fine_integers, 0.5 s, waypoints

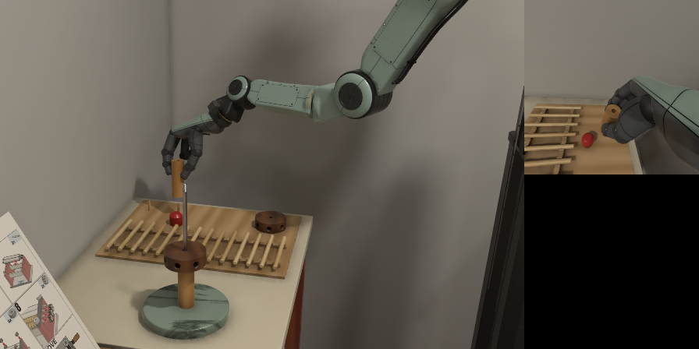R 695 -218 135, 16 37 -92, 92 -38 0, 22, tips 20 35 148, 30 75 149, 8 77 150, -13 51 68. Camera 246 1213 712, 15 -92 -36, -98 -17 3
69546,-21755,13461,-23860,-15944,-5034,2227,2043,3459,14835,3017,7536,14914,789,7656,14986,-1337,5091,6782

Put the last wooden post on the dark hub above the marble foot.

66948,-12911,19906,-23908,-16038,-4815,703,2042,5763,14032,2917,6537,14614,789,6257,14387,-1337,5225,6731
